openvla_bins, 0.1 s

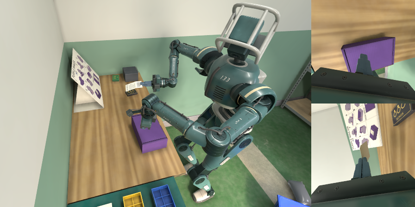R -91 -130 1227, -99 8 -13, -2 76 65, 0. L -60 119 940, -19 59 78, 6 -79 61, 0. Base. Camera 832, 6 -77 -63

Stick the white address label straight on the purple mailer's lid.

134 141 116 128 126 126 0 128 128 128 128 128 128 0 128 128 128
